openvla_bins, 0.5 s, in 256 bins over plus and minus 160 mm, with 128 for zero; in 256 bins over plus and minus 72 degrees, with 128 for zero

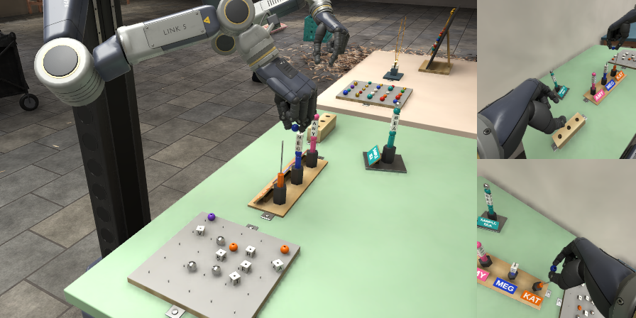R 113 -67 799, 7 82 57, 86 23 -45, 5, tips 15 32 124, 16 60 125, 6 44 73, -10 41 65, -22 39 58. L 241 -277 1131, -21 97 11, -63 -22 74, 18, tips 15 -23 124, 15 -71 126, 6 -43 74, -10 -40 66, -21 -39 59. Base. Camera 487, 0 -88 -47

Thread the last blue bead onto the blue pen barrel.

142 112 175 128 128 128 8 128 128 128 128 128 128 128 128 128 128 128 128 128 128 128 128 128 128 128 128 128 48 128 128 128 128 128 128 128 128 128 128 128 128 128 128 128 128 128 128
